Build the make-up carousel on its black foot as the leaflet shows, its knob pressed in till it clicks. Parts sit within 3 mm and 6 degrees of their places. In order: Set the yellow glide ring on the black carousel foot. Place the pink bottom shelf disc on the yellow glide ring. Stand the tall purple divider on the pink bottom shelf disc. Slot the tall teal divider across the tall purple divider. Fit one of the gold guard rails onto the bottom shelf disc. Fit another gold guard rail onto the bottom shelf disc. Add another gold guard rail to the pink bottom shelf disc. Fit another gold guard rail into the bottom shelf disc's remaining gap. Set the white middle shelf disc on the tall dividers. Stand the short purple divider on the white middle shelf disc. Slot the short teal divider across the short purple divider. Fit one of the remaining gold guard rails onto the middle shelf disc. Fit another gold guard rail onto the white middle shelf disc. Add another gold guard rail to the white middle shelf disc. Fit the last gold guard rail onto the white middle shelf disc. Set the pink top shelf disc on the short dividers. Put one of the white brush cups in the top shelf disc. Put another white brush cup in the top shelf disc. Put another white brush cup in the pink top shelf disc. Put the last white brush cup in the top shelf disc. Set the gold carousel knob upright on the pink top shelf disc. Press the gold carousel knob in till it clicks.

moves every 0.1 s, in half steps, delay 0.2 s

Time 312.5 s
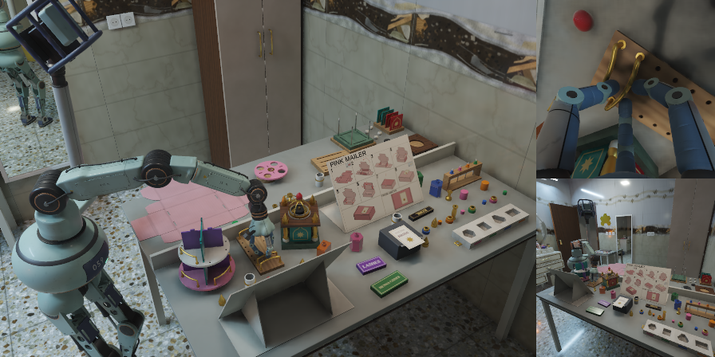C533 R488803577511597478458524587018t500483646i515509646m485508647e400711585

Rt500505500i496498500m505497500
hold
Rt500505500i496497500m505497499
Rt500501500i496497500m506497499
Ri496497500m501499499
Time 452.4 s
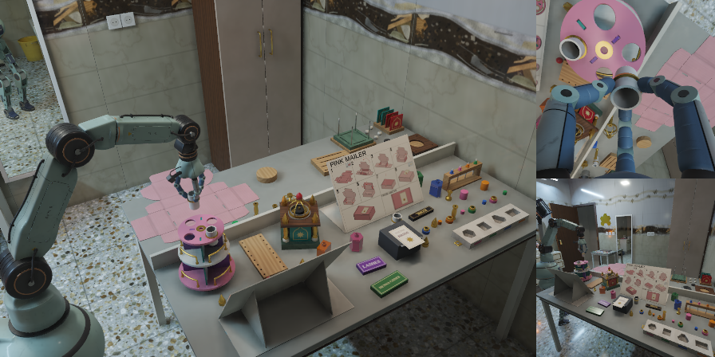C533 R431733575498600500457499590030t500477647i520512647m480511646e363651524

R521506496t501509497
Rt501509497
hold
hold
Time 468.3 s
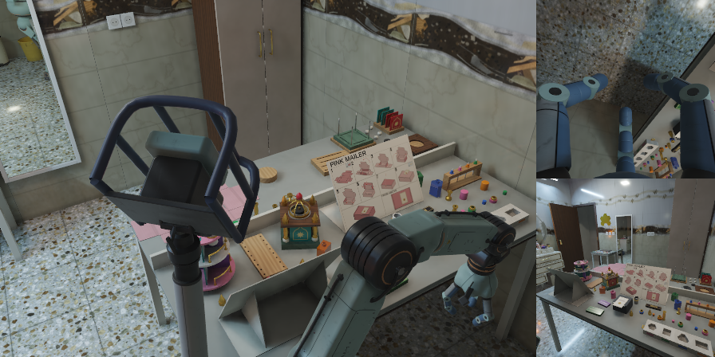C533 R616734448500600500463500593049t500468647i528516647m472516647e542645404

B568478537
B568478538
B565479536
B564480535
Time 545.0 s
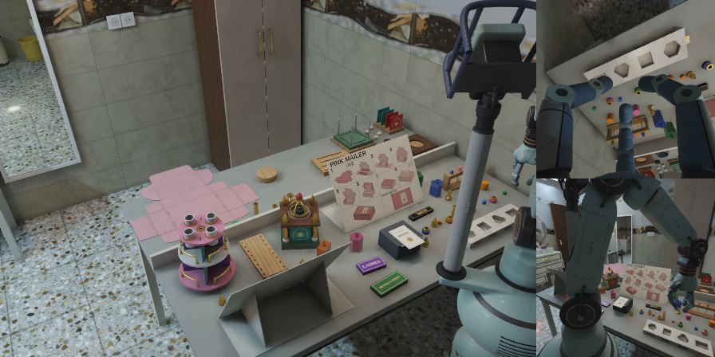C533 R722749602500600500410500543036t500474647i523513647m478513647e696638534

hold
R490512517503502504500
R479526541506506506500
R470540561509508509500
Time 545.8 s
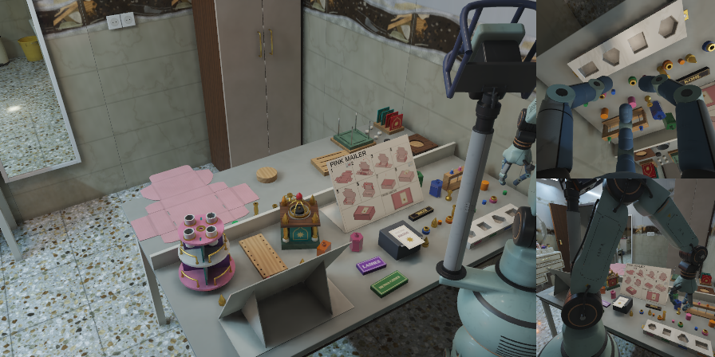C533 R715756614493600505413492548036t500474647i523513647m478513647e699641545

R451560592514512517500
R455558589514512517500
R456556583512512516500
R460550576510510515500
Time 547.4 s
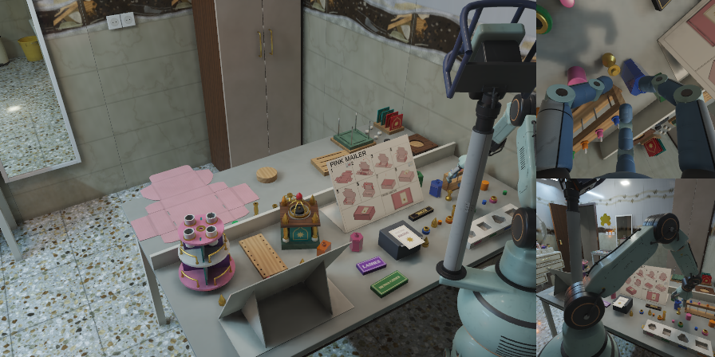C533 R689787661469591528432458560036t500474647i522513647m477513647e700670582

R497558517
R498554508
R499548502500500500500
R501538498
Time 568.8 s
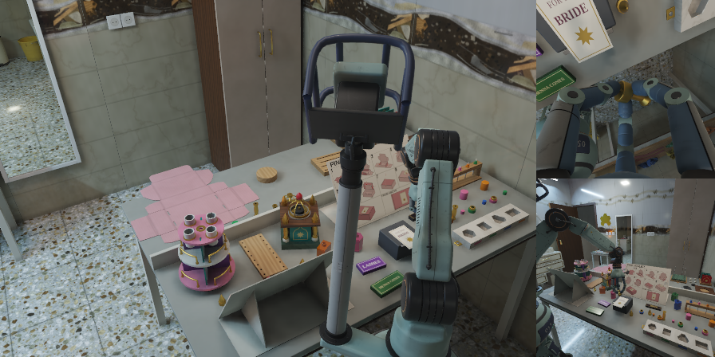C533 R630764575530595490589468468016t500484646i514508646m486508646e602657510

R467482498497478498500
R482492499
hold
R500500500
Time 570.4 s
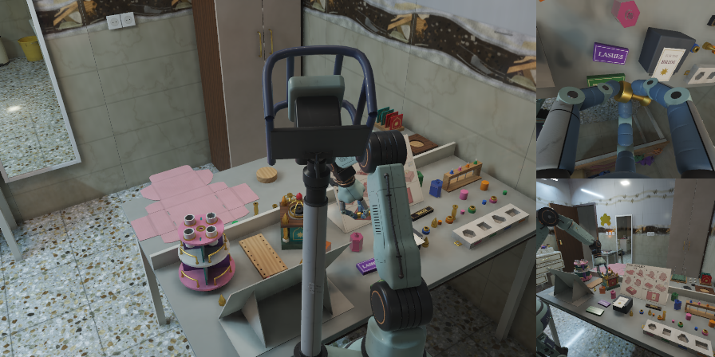C533 R566758574534594505593466515016t500484646i514508646m486507646e562652500

B495508518
B500504510
B503508518
B505516534
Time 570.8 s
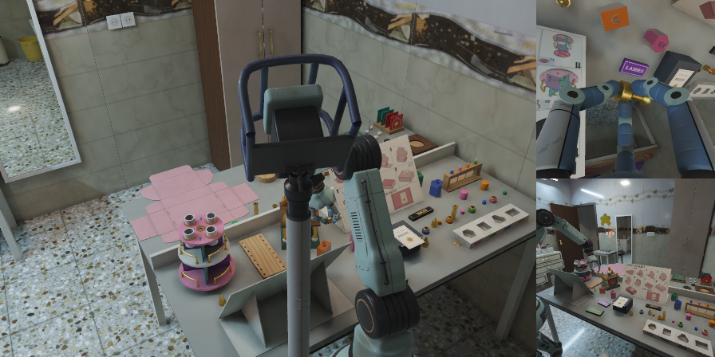C533 R544758569534594509590465525016t500484646i514508646m486507646e548652495

B506524550
B506529559
B507531564
B506529560
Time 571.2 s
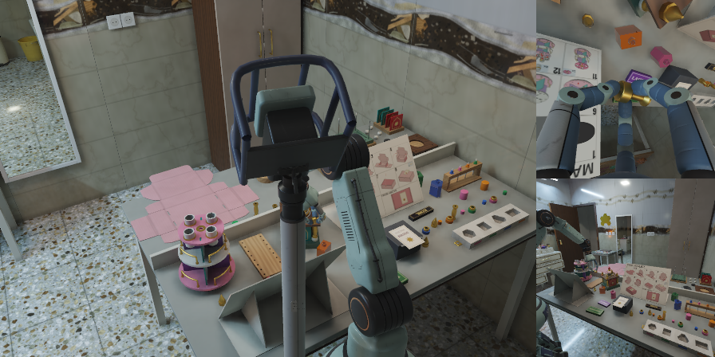C533 R527758569532594512588466534016t500484646i514508646m486507646e537652496

B505524552
B504518538
B503510521
hold
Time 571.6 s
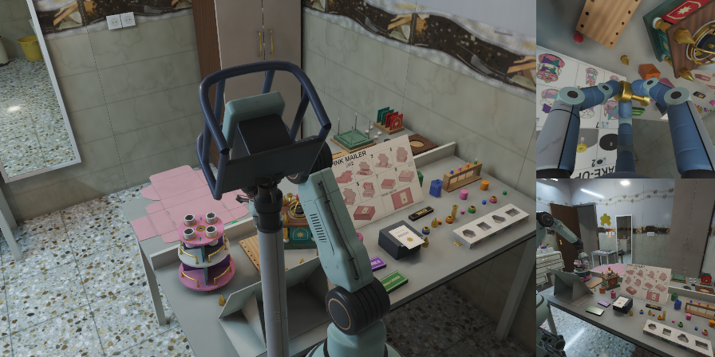C533 R492758564530594517580465549016t500484646i514508646m486507646e516652494

hold
hold
hold
hold
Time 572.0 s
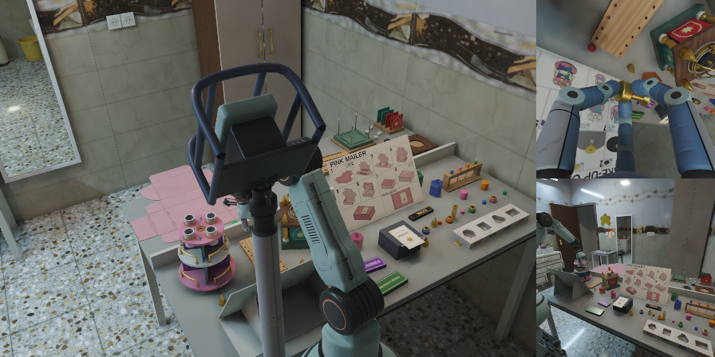C533 R485758562529594519578466552016t500484646i514508646m486507646e512652493

hold
hold
R496490500500488496500
R487478499499476490500i484486489m515488490
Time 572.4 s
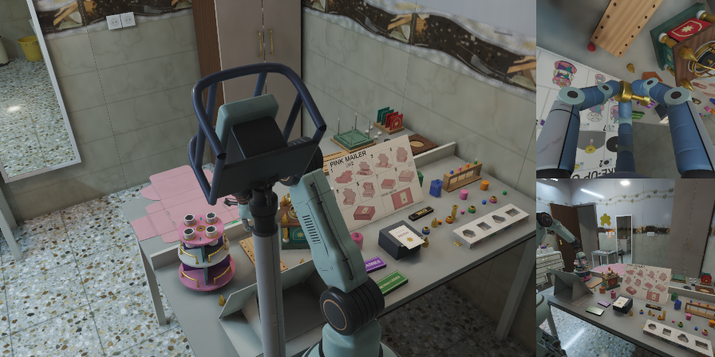C533 R486758562529594519578466552016t500484646i514508646m486507646e512652493

R479468500496466486500
R474460502495456481500
R474456502494452478500
R472454501493450476500
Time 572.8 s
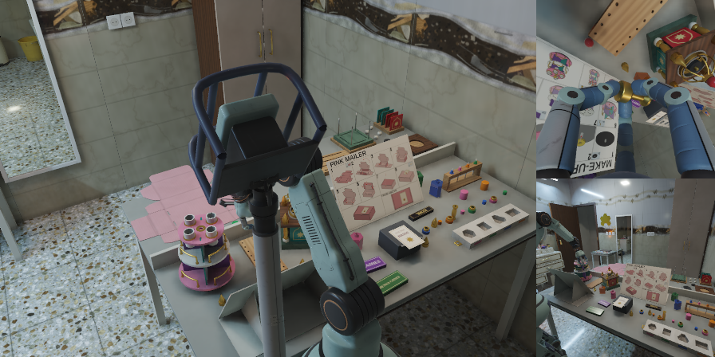C533 R483754562532592522566462564016t500484646i514508646m486507646e511651491

R470454500491450475500
R470456500490450474500
R472458501491452472500
R471460502491452472500
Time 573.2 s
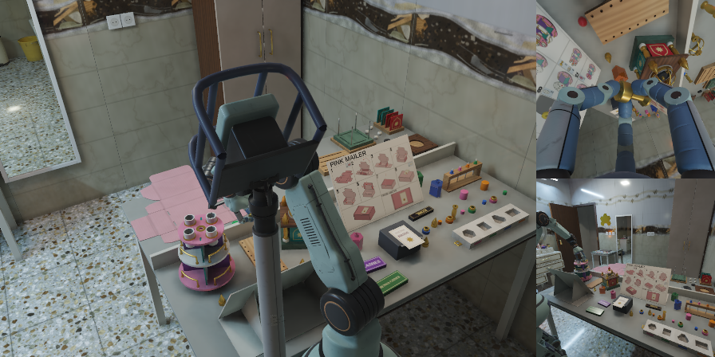C533 R477744562538587531530457585016t500484646i514507646m486507646e508651488

R472472501489454471500
R469482501488454468500
R469492501488456468500
R469500501486456467500
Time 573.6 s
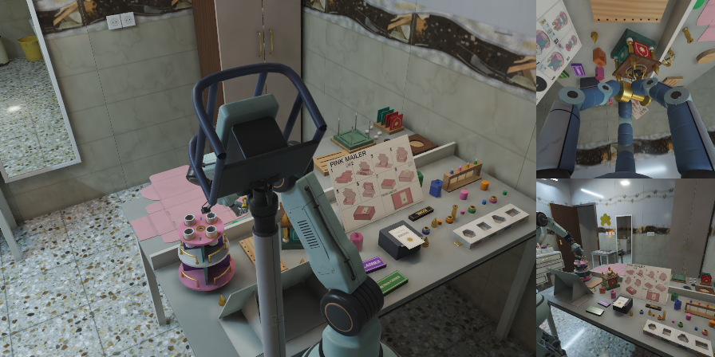C533 R471735563543581540487462592016t500484646i514507646m486507646e505651486

R469502501487458465500
R469502501485458464500
R470500500484460463500
R469502501484460463500
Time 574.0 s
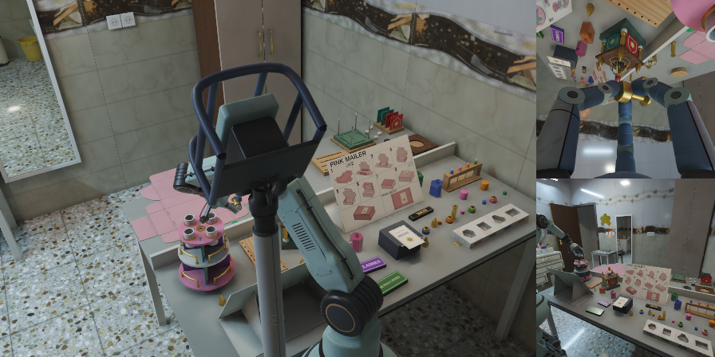C533 R464734563549573548450479584016t500484646i514507646m486507646e498655486

R469502501485462462500t500518490i484486490m514487491
R469502501483464461500
R470502500481466460500
R470500500484466459500
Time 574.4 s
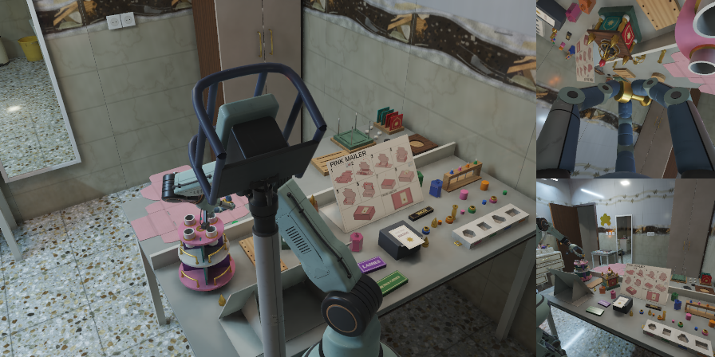C533 R458734563553565555425506565016t500484646i514507646m486507646e492659486

R469502501482466458500
R469504501480468457500
R469502501480470457500
R469502501481470455500
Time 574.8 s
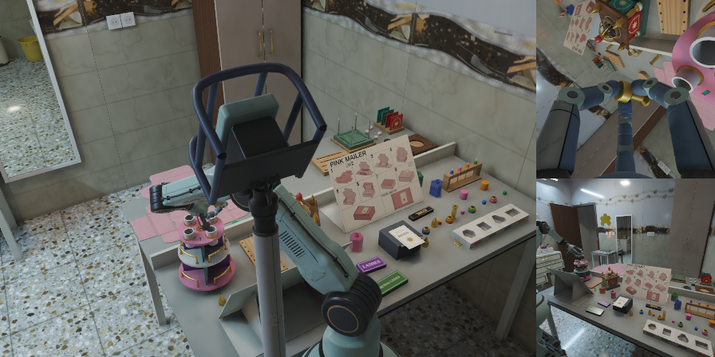C533 R451734563557555561418539541016t500484646i514507646m486507646e485665486

R469506501480472454500
R469508501478474453500
R471506502480476454500
R472504501480478454500
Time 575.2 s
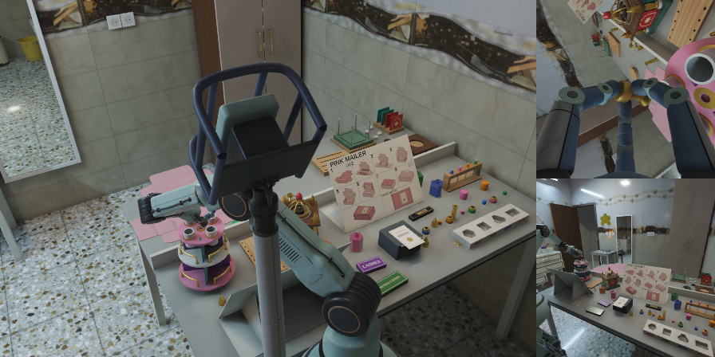C533 R445735564560544567430570516016t500484646i514507646m486507646e478672486

R472504501480480457500
R477506501483484461500
R481506501486486467500
R484504500488488473500
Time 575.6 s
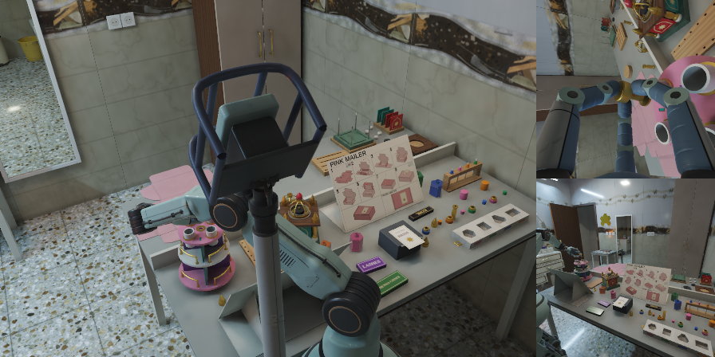C533 R438735564561534571458590493016t500484646i514507646m486507646e472680486

R487502499491492479500
R488502500494494483500
hold
hold
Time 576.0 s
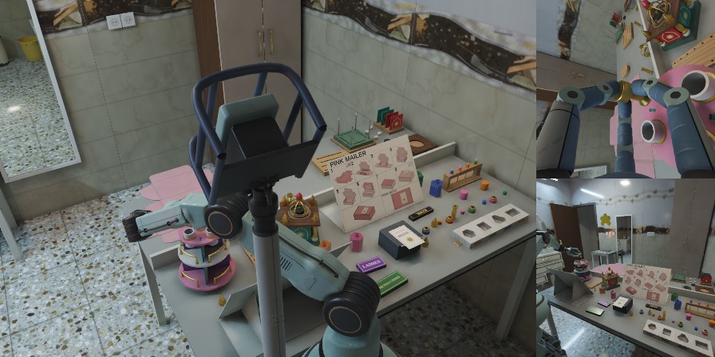C533 R435736564562527574479596482016t500484646i514507646m486507646e468685486

R502502501500500500500
hold
R500500500
hold
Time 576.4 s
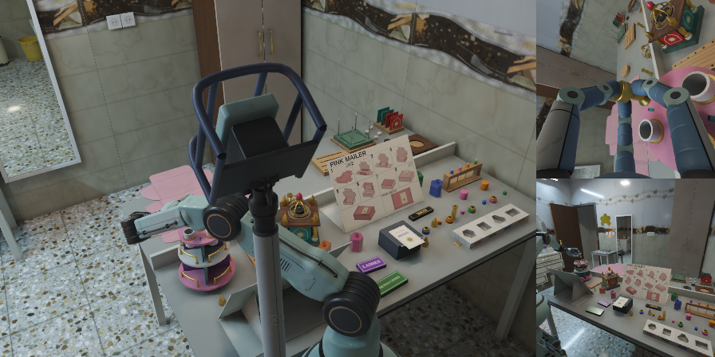C533 R434736564562525574484597481016t500484646i514507646m486507646e468686486

R496508495
R487524490502500501500
R485538489i485485490m514488491
R490544494502500501500
R497540498
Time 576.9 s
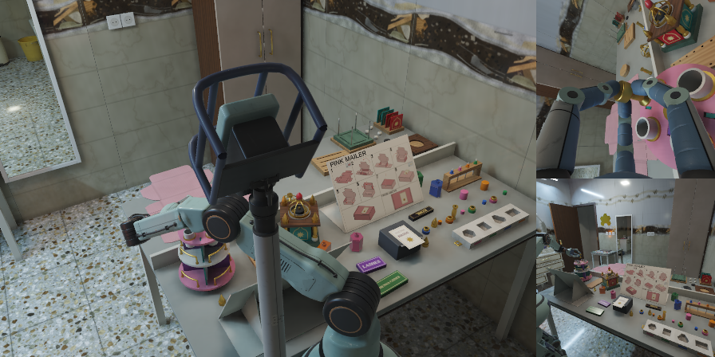C533 R433739563562525574483597481016t500484646i514507646m486507646e467688485

R500532500
R501522498
hold
hold
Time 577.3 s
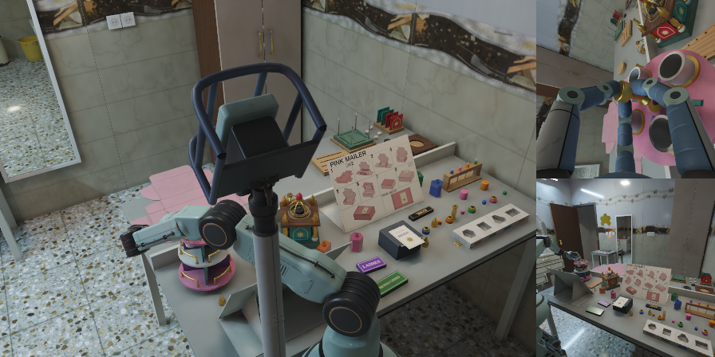C533 R431747563562525574483597482016t500484646i514507647m486507646e464693486

hold
R499504502502498501500
R499508502
hold
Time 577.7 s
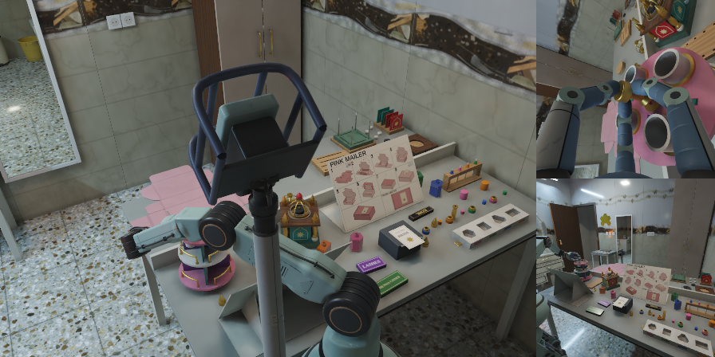C533 R431748562562525575483597482016t500484646i514507647m486507646e464694486

hold
hold
R500502500
R500504500t500519489
R500506500
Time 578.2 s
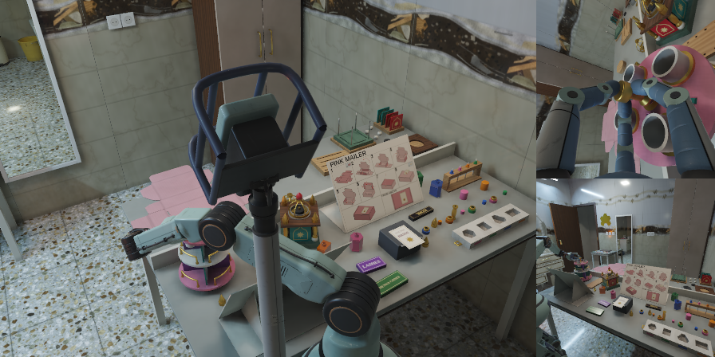C533 R431749563561525575483597482016t500484646i514507647m486507646e464694486

R500506500
R500508500
R500508500
R500508500
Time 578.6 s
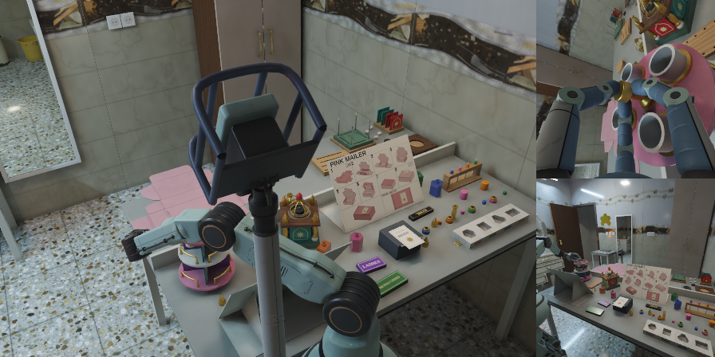C533 R431751563561525575483597482016t500484646i514507647m486507646e464695486

R500506500
hold
R500500500
Ri486487490m513490492
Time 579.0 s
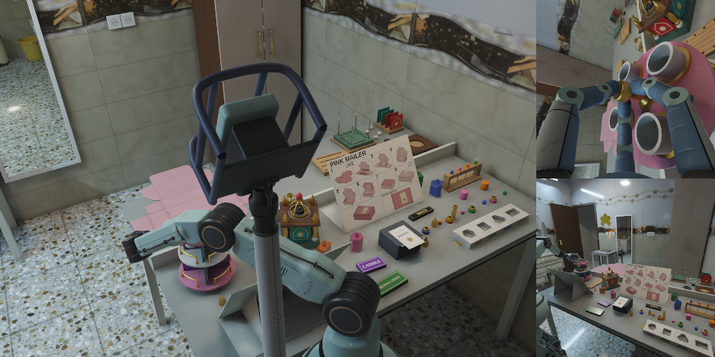C533 R431752563561524575483597483016t500483646i514506647m486506646e463696486

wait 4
R500498500t500513493i490491494m509493495
Rt500503499i498498499m502498499
R500498500501500498500t500498500i501500500m499500500
Rt500496500i503501500m497501500
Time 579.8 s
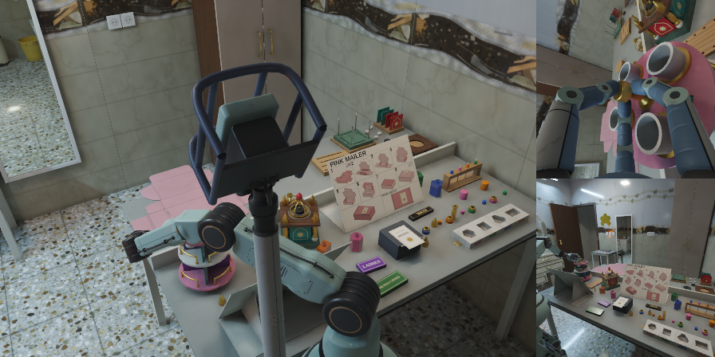C533 R431752563561525575483597482016t500483646i514507647m486507646e464696486

Rt500495500i506503500m495503500
Rt500495500i506504499m495504500
Rt500498500i504503500
Ri501502500
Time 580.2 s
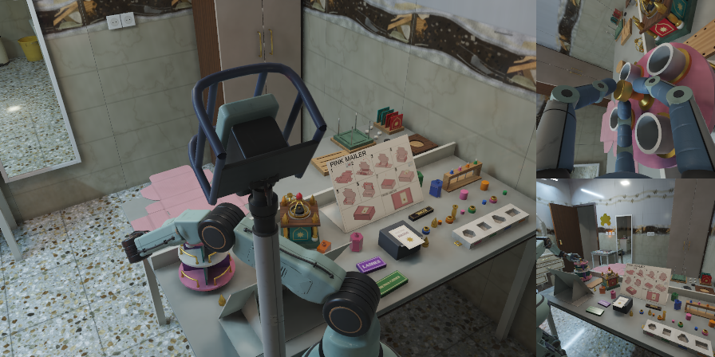C533 R431751563561524575483597483026t500478646i518509647m482509646e463696486

R497498496
R486488481
R475470468499500502500t500505500i495498500m504498500
R481444473492500507500
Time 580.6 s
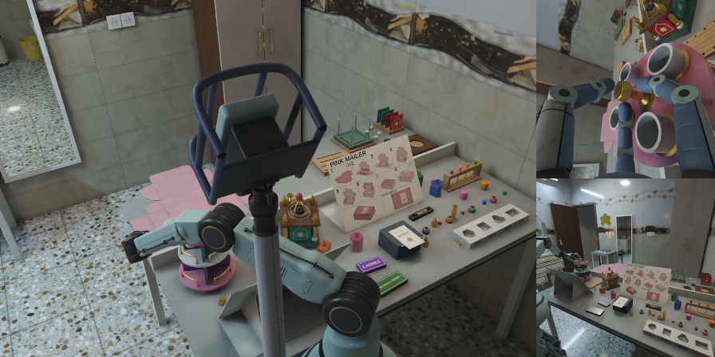C533 R431751562561524575483597483031t500477646i521512647m479511646e463696486

R492428489483500514500t500505500i495497500m504498500
R504448505469500526500t500505500i495497500m504498500
R511478513454500536500t500505500i495497500m504498500
R514492517450500541500t500505500i495497500m504498500
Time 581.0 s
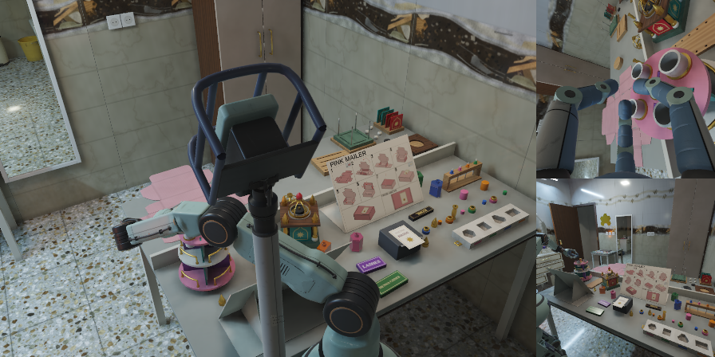C533 R427739557559536573476593473021t500482646i516509647m483509646e465688482

R511492518449502542500t500505500i495497500m504498500
R512492516450502541500t500505500i495497500m504498500
R513492518449500542500t500505500i495497500m504498500
R513494518451500543500t500505500i495497499m504498500
